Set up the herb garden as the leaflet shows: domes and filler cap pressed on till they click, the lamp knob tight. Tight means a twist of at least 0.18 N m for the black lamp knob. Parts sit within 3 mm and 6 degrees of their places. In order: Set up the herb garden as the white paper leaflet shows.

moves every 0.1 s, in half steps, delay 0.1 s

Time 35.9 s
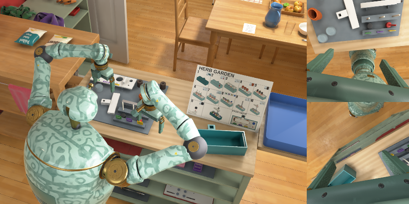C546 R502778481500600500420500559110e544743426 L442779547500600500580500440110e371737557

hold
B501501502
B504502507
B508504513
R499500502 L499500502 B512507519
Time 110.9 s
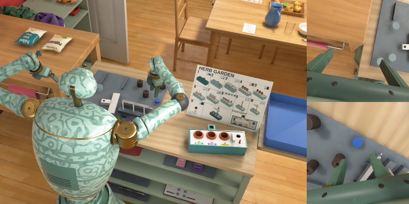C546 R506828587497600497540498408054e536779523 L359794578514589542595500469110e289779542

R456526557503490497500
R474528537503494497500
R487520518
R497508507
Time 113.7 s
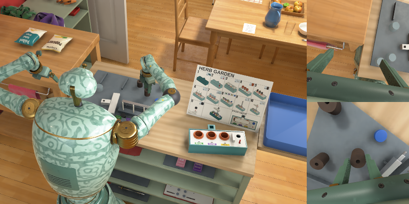C546 R499832596501600500547500412035e529780530 L359794578514589542595500469110e289779541

R573468437
R577480432
R580486431
R580486431
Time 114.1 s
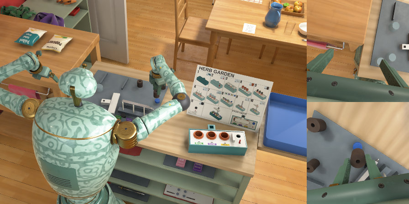C546 R514824583500600500547500412035e541776516 L359794578514589542595500469110e289779541

R580486431500502500500
R579486433
R579486433
R579486433
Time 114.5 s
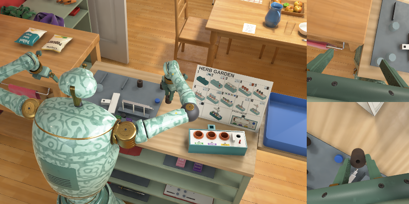C546 R531821568500600500546500411035e549775499 L359794578514589542595500469110e289779541

R580486431
R580486431
R580486431
R580486431
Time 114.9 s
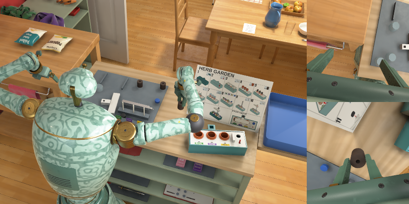C546 R548818554500600500546500411035e553776483 L359794578514589542595500469110e289779541

R579486433
R581486434500500500500
R579486433
R580486431
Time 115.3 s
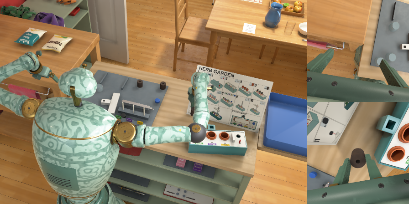C546 R565816539500600500546500411035e553778470 L359794578514589542595500469110e289779541

R582486432
R581490434
R578494435
R579500433
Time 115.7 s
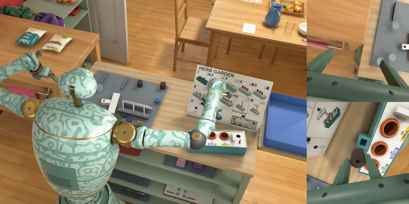C546 R582813525499600500546500411035e553780463 L359794578514589542595500469110e289779541

R579508433
R566516447501500498500
R542522466
R522520481
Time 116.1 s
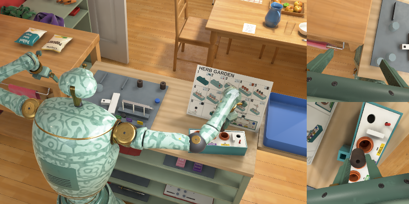C546 R598815511499600500546501411035e553781460 L359794578514589542595500469110e289779541

R511514490
R506508496
R503504497
R501502498
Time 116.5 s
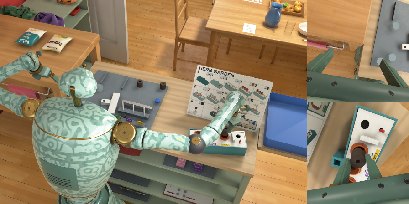C546 R601818509500600500546500411035e552782459 L359794578514589542595500469110e289779541

hold
hold
hold
R502502496497500501500
R500504496
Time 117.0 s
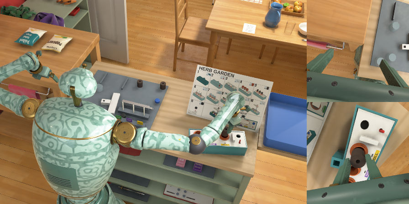C546 R601819509500600500546500411035e552782459 L359794578514589542595500469110e289779541

R500504496497500501500
R499506497
R500508500
R500508500
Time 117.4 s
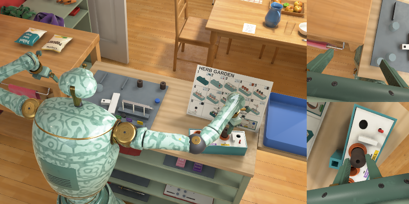C546 R601820508499600498546499411035e553782459 L359794578514589542595500469110e289779541

R500506500
R501504498
R499502497
hold
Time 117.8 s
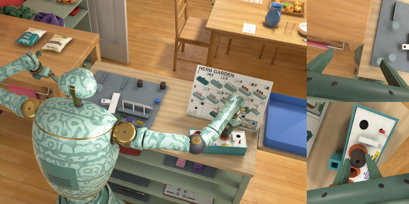C546 R602821508499600498546499411035e553782459 L359794578514589542595500469110e289779541

R500500500
hold
R500502500
R498514499
